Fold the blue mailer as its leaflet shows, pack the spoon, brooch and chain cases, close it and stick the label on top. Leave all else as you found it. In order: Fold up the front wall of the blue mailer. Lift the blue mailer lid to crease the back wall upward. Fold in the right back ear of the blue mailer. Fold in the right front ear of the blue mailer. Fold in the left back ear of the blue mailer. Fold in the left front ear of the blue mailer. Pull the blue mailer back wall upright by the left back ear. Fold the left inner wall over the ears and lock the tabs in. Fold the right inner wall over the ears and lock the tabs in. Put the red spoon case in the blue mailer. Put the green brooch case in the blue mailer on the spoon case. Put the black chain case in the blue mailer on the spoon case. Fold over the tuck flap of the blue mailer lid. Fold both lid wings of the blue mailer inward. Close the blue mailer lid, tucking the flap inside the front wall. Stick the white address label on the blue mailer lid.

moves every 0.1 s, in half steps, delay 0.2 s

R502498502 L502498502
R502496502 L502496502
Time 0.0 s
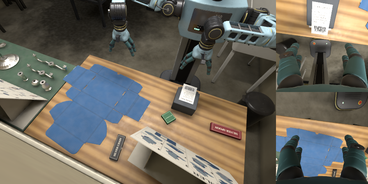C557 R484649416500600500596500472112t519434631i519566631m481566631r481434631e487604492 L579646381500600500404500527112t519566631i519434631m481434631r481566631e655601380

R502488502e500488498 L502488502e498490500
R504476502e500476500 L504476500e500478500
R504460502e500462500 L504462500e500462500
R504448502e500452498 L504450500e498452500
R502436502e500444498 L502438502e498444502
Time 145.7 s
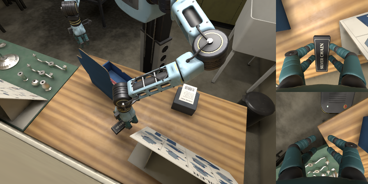C557 R419663448500600500562500421028t519478631i519522631m481522631r481478631e415608524 L494668320500600500565500424034t519525630i519475630m481475631r481525631e560578336

L561488562500548498500
L556486575502548500500
L550486587502548500500
L545486596500550500500
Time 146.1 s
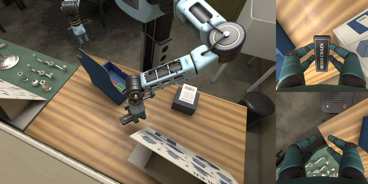C557 R419663448500600500562500421028t519478631i519522631m481522631r481478631e415608524 L504666328500600499541499409034t519525630i519475630m481475631r481525631e570575341

L537486599500550500500e539490531
L503490597500550498500
L461494594502548498500
L423496592502548498500e422530446
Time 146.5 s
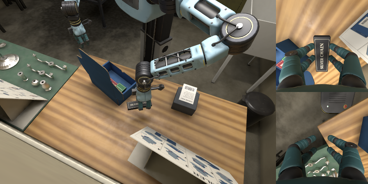C557 R419663448500600500562500421028t519478631i519522631m481522631r481478631e415608524 L512664342500600499514499401034t519525630i519475630m481475631r481525631e579572347

L401498589502548500500e393536437
L393498588500550500500e371534436
L393498590500550500500e358534445
L394496592500550500500e350532458
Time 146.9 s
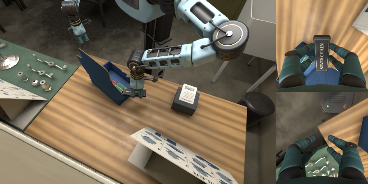C557 R419663448500600500562500421028t519478631i519522631m481522631r481478631e415608524 L503664357501600500487500401034t519525630i519475630m481475631r481525631e570576341

L394496594502550500500e342532475
L392494594502550502500e342530491
L394498592502548502500e346528506
L401512585502544502500e359528519
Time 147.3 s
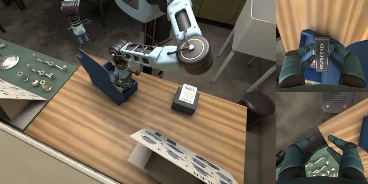C557 R419663448500600500562500421028t519478631i519522631m481522631r481478631e415608524 L486664372501600499459500409034t519525630i519475630m481475631r481525631e545582333

L417534573502538502500
L446568550500526502500
L473596525
L495600507
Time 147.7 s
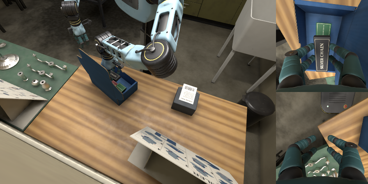C557 R418663448500600500562500421028t519478631i519522631m481522631r481478631e415608524 L469665386501600500437500422034t519525630i519475630m481475631r481525631e520587336

L502586500t500489497
L504562498
L504542498t500492498i500515496m500515496r500486496
L504524498t500497500i500505499m500505499r500495499
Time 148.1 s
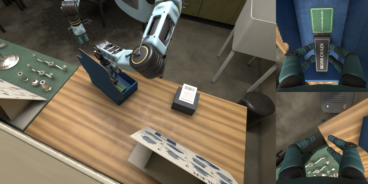C557 R419663448500600500562500421028t519478631i519522631m481522631r481478631e415608524 L465680390501600499432500426034t519525630i519475630m481475631r481525631e514594340

Lt500501500i500499500m500499500r500501500
Lt500503500i500497500m500497500r500503500
L502500500t500505500i500495500m500495500r500505500
Lt500508500i500492500m500492500r500508500
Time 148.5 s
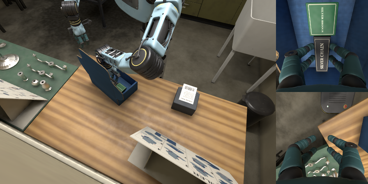C557 R419663448500600500562500421028t519478631i519522631m481522631r481478631e415608524 L465686389500600499432500426036t519526631i519473631m481474631r481526631e514597341

Lt500506500i500494500m500494500r500506500
hold
hold
hold
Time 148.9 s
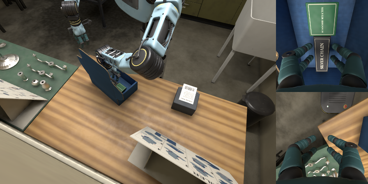C557 R419663448500600500562500421028t519478631i519522631m481522631r481478631e415608524 L465686389500600499432500426050t519533631i519467631m481467631r481533631e514597341

hold
hold
L502500498
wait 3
L502464500t500494500i500506500m500506500r500494500
L502430500t500499500i500502500m500502500r500498500
L502412500t500495500i500509499m500509499r500491499
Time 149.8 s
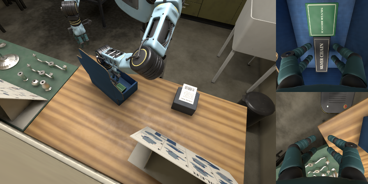C557 R419663448500600500562500421028t519478631i519522631m481522631r481478631e415608524 L465686389500600499432500426052t519534631i519466631m481466631r481534631e514597341

L502416502t500496500i500504500m500505500r500495500
L502428502i500504500m500505500
L500438502t500496501i500504501m500504501r500496501e499468490
L502458500t500496500m500504500r500496500
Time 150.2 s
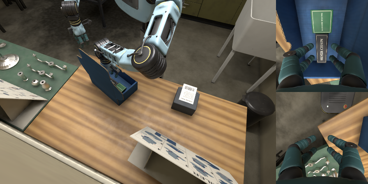C557 R419663448500600500562500421028t519478631i519522631m481522631r481478631e415608524 L466675389500600499433499426041t519529631i519472630m481472631r481527630e516592339

Lt500496500i500504500
Lt500495499i500507498m500508498r500492498
Lt500499500i500501500m500501500r500499500
Lt500495499i500507498m500507498r500493498
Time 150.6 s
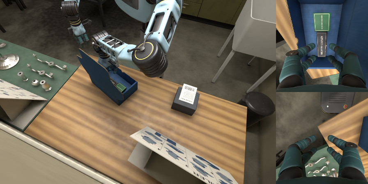C557 R419663448500600500562500421028t519478631i519522631m481522631r481478631e415608524 L465666389500600499433500426033t519524631i519476631m481477631r481524631e516588337

Lt500500501i500499501m500497501r500502501
Li500498501m500497501 B496502503
B485506513
Lt500501500 B470511525
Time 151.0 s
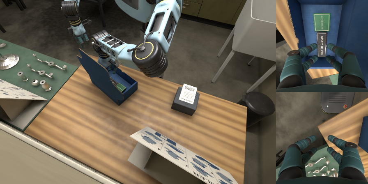C557 R419663448500600500562500421028t519478631i519522631m481522631r481478631e415608524 L465666389500600499433500426025t519521631i519480630m481480630r481520630e516588337

B457515536
Lr500501500 B449518542
B448518543
B454516539
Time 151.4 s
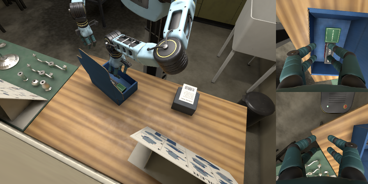C557 R433663445500600500568500427028t519478631i519522631m481522631r481478631e422608521 L484666390500600499439500421029t519522631i519478631m481478631r481522631e535588341

B466512529
B482506516
hold
hold
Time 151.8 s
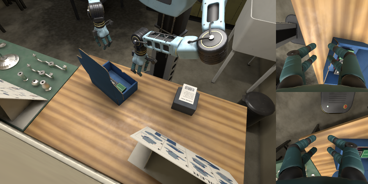C557 R454663443500600500575500434028t519478631i519522631m481522631r481478631e435608517 L510666394500600499447499415029t519522631i519478631m481478631r481523631e566588351

hold
hold
hold
hold
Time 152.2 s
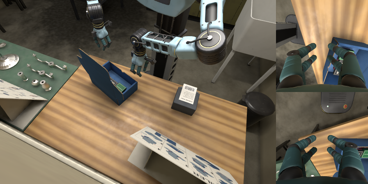C557 R452664442501600500575500434028t519478631i519522631m481522631r481478631e436608517 L508667393501600500447500415029t519523631i519478631m481478631r481523631e568588351

hold
hold
hold
hold
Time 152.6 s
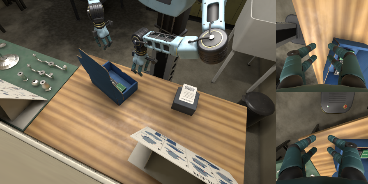C557 R453663442500600500575500434028t519478631i519522631m481522631r481478631e436608517 L509666393500600499447500415029t519523631i519478631m481478631r481523631e568588351

hold
R490482481502518482500 L472502495500510500500
R477464459502536462500 L443506489500520500500
R465450439504550448500 L425510485500524500500
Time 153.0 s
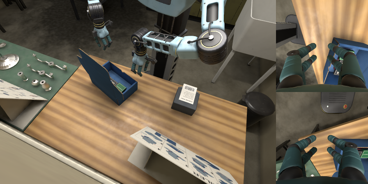C557 R453663442500600500575500434028t519478631i519522631m481522631r481478631e436608517 L509666393500600499447500415029t519523631i519478631m481478631r481523631e568588351

R461446435503554442500 L431512488500522502500
R461444435503554442500 L445512491500518502500
R465442435503556442500 L457510493500516502500
R467442438505556442500 L472506497
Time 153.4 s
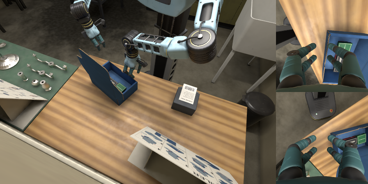C557 R447656433528596499552483416028t519478631i519522631m481522631r481478631e435609511 L498668391501600500437500423029t519523631i519478631m481478631r481523631e560588353

R465444435505556440500 L486504498
R465446435503556440500
R465448437503556442500
R467446438503556442500
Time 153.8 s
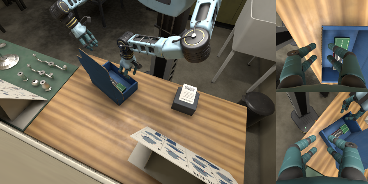C557 R442646422557581487515474405028t519478631i519522631m481522631r481478631e434611503 L493669391500600500432500426029t519523631i519478631m481478631r481523631e556589355

R467446438505556442500
R469446438505556442500
R469448440505554442500
R471450442502554446500
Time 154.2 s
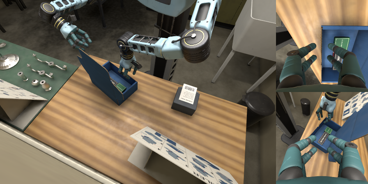C557 R436637411573559467476478405028t519478631i519522631m481522631r481478631e435612495 L493669390500600500432500426029t519523631i519478631m481478631r481523631e556589355

R472452444502550448500
R476458451503546454500
R481464457503540460500
R487476472501526474500
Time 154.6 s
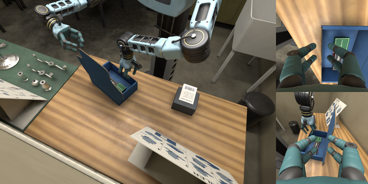C557 R431628401576537446444492417028t519478631i519522631m481522631r481478631e436613491 L493670390500600500432500426029t519523631i519478631m481478631r481523631e556589355

R496486485500514486500
hold
R502498500
hold
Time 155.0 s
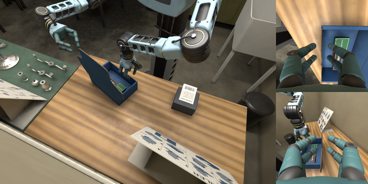C557 R428624396572526436433502426028t519478631i519522631m481522631r481478631e438615490 L493669390500600500432500426029t519523631i519478631m481478631r481523631e556589355

hold
R522506484t500502500i500497500m500497500r500503500 L502522500t500497499i500504499m500505499r500496499
R542512467t500509497i500485495m500485495r500515495 L502546498t500489496i500516495m500516495r500485495
R551514458t500503499i500495499m500495499r500505499 L504558498t500495498i500507498m500507498r500494498
R547514461t500511496i500484494m500484494r500516494 L502552498t500490497i500514495m500514495r500486495
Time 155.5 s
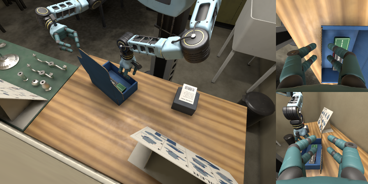C557 R429625395572526435433502426025t519479631i519521631m481520631r481480631e438616490 L493671391500600500432500426025t519521631i519479631m481480631r481521630e556590355

R538510470t500501501i500499501m500499501r500501501 L504534498t500500503i500499503m500500503r500501503
R531508477t500506499i500491497m500491497r500509497 Lt500501503i500499503m500496503r500502503
R522504486t500499503i500503504m500503504r500497504 Lt500500502i500492503m500492503r500502503
Rt500500502i500502503r500493503 Lt500496500r500498501
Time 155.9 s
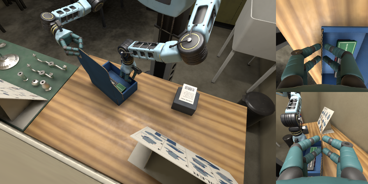C557 R436627388572526435433502426006t519487629i519509628m481509628r481491628e441618487 L493679390500600500432500426008t519513630i519489629m481489629r481511629e555594357

Rt500501502i500508503m500508503r500493503 Lt500495500r500497501
Rt500503500 Lt500495500r500496500
R502500500t500504501 Lt500495500r500496500
Rt500504500 Lt500495500r500495500
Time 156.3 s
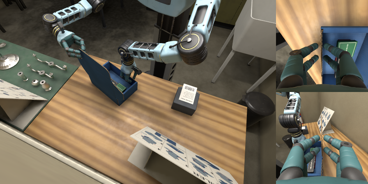C557 R438628387572526435433503426009t519488631i519513631m481513631r481486631e442618486 L493680390500600500432500426011t519510631i519483631m481483631r481511631e555594357

Rt500505500 Lt500496500r500496500
Rt500504498i500495498m500495498r500505498 Lt500496498i500507498m500507498r500494498
Rt500511494i500481492m500481492r500519492 Lt500488493i500521491m500521491r500482490
Rt500518489i500470484m500470484r500530484 Lt500481488i500531483m500531483r500472481
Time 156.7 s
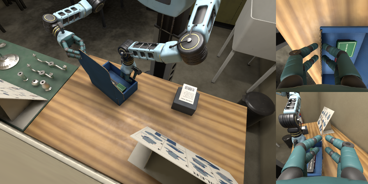C557 R438628387572526435433502426007t519493631i519516631m481516631r481485631e442618486 L493679390500600500432500426007t519505631i519482631m481483631r481506631e555594357

Rt500519488i500470482m500470482r500529482 L502498502t500482488i500529482m500529482r500472479
Rt500519488m500474484r500524485 Li500528483r500473480
Lt500483489
hold
L502502500
R504498502498500504500 L502504500
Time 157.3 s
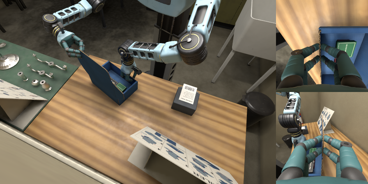C557 R438628387572526435433502426000t519496629i519509629m481508628r481495628e442619486 L493680390500600500432500426000t519502629i519489629m481490629r481502629e555594357

R507498507484500514500
R512500514471500527500
R518502518460500535500
R520504520455500541500 L502502502
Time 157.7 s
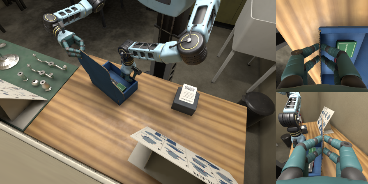C557 R439628387571526434433497426000t519497629i519509629m481508628r481495628e442619487 L493680390500600500432500426000t519502629i519489629m481490629r481502629e555594357

R520506520453500543500
R518510520453500543500t500518489i500471482m500476485r500525483e523522543
R518512518453500543500
R516514518453500543500 Lt500484490r500474481
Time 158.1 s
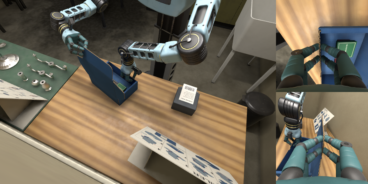C557 R441628390565524428437464431000t519497628i519510629m481507628r481494628e446623494 L493680390500600499433500426000t519502629i519489629m481490629r481502629e555594357

R514516516453500543500
R514518514452500545500
R514520514452498545500
R512522514452500545500
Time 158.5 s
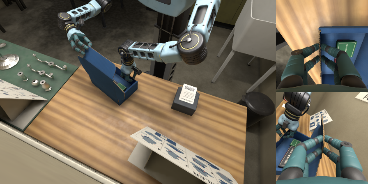C557 R444630393559519422449434445000t519497628i519510629m481507628r481494628e451627500 L493680390500600500433500426000t519502629i519489629m481490629r481503629e555594357

R511524511453500543500
R511524509453500543500
R509526507453500543500
R507526507452500545500
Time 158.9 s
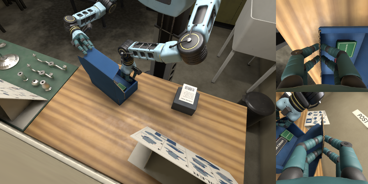C557 R445633395556512418468411466000t519497628i519510629m481507628r481494628e457631503 L493680390500600500433500426000t519502629i519489629m481490629r481503629e555594357

R507526505452500545500
R505526505453500543500
R504526502453500543500t500517490i500470480r500526482
R502526500453500543500 Lt500485491i500528482m500528482
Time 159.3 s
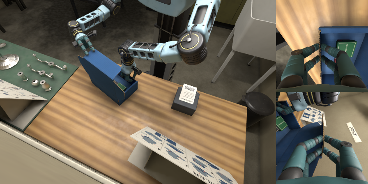C557 R446637396554503416492401492000t519497628i519510629m481507628r481494628e463634503 L493680390500600500433500426000t519502629i519489629m481490629r481502629e555594357

R500526498453502543500
R500524498453502543500
R498524496455502543500
R498520496457502539500t500513493i500477487m500481490r500520488
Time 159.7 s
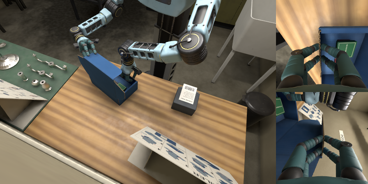C557 R447641396555493417516403519000t519497629i519510629m481507629r481494628e467635499 L493680390500600500433500426000t519502629i519489629m481490629r481503629e555594357

R498510496479500522500t500505498i500492497m500493497r500507497
R502498498502500498500t500499500i500501500m500501500r500499500
R504488500522500482500t500497500i500503500m500503500r500497500
R506484503529500473500t500495500i500504500m500504500r500495500
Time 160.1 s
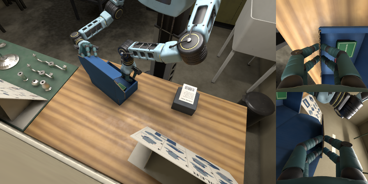C557 R446643396556487418533413537000t519497629i519511630m481508629r481494628e468636494 L493680390500600500433500426000t519502629i519489629m481490629r481503629e555594357

R506484503532500472500t500486501i500510500m500512500r500487501
R504484504534500472500t500486502i500511500m500513501r500489502e491496527
R499482510534500470500i500510500m500508501r500492502e486494531
R496482518534500470500t500495501i500507500m500502501 Lt500489494i500522487m500522487r500480487
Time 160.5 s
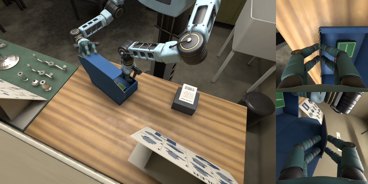C557 R446641396555492417520405523018t519487630i519521630m481516629r481485629e468636497 L493680390500600500433500426000t519502629i519489629m481490629r481503629e555594357

R486486531525500477500m500500501r500498501 Lt500496498i500508496m500508496r500493496
R477492542516500486500i500501501 Lt500501500i500499500m500499500r500501500
R470496551509500493500i500498500 Lt500503500i500497500m500497500r500503500
R468496553504498498500t500498500i500498500m500501500r500498500 Lt500505500i500495500m500495500r500504500
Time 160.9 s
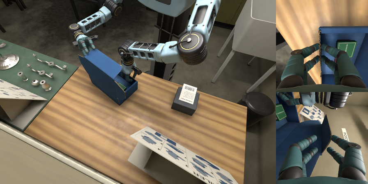C557 R445639399554498416505400505034t519480631i519530631m481521631r481480631e466635502 L493680390500600500433500426000t519503629i519488629m481489629r481504629e555594357

R469492543496490518500i500495500 Lt500518501i500485501m500485501r500518501
R472490531490482537500i500494500r500498500 Lt500517502i500487502m500487502
R482490516490482535500m500501500 Li500494501m500494501
Li500501501m500500501r500505501
